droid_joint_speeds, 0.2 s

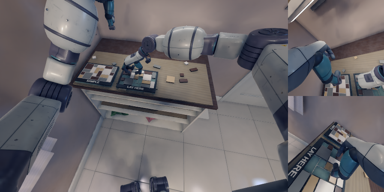R joints 104 36 -97 88 96 -41 -25, 766 -25 52, 0 0 -100, 33 94 0, 16, tips 24 33 133, 25 84 136, 9 54 92. L joints 85 13 -32 95 23 -107 34, 838 48 336, 0 0 -100, -100 0 0, 33, tips 23 -22 138, 24 -95 140, 9 -54 93. Torso joints 451. Base. Camera 200 -11 615, 54 -9 -84, -16 -99 0

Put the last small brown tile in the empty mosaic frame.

[0.00, 0.30, 0.03, 0.10, 0.23, -0.08, -0.37, 0.87, 0.000, 0.000, 0.000, 0.000, 0.000, 0.000, 0.000, 0.000, 0.000, 0.00, 0.00, -0.01, 0.00, 0.00, 0.00, 0.00, 0.72, 0.000, 0.000, 0.000, 0.000, 0.000, 0.000, 0.000, 0.000, 0.000, 0.002, 0.000, 0.000, 0.00]
